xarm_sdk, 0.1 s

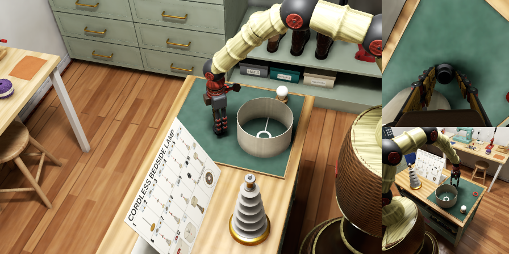R 653 -161 61, -1 1 -100, 50 -86 -1, 50. Base. Camera 385 994 1383, 21 -63 -75, -97 -21 -9
arm.set_servo_cartesian([653.1, -160.8, 61.5, -179.4, 0.2, 30.1])
arm.set_gripper_position(325)
base.move(0.0, 0.0, 0.0)

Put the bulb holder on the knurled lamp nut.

arm.set_servo_cartesian([652.8, -160.9, 58.8, -179.5, 0.1, 30.1])
base.move(-0.1, 0.0, 0.0)
